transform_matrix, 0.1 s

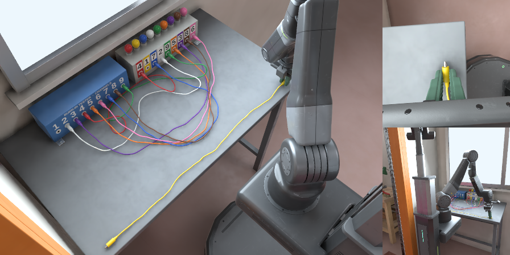R 336 -342 815, 0 -17 -98, -100 -2 0, 11. Base. Camera -32 518 1847, 38 -38 -84, -71 -71 0
matrix: 0.022 -1.000 0.000 0.336 -0.985 -0.021 -0.173 -0.342 0.173 0.004 -0.985 0.815; gripper: 0.011
base: 0.000 0.000 0.000

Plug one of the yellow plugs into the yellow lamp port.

matrix: 0.102 -0.995 0.014 0.345 -0.980 -0.103 -0.172 -0.339 0.172 0.004 -0.985 0.841; gripper: 0.000
